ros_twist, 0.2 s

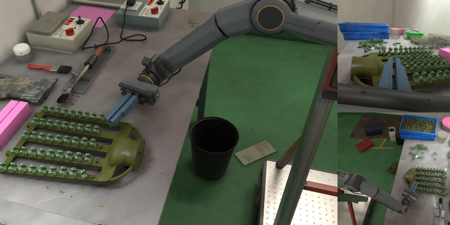R 224 -813 77, 95 -29 -11, -30 -95 -10, 6. Camera 845 -473 770, -70 -19 -69, -26 97 0

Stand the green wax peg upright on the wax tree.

twist: {linear: {x: 0.028, y: -0.005, z: -0.024}, angular: {x: -0.15, y: -0.07, z: -0.13}}
gripper: {position: 0.007}
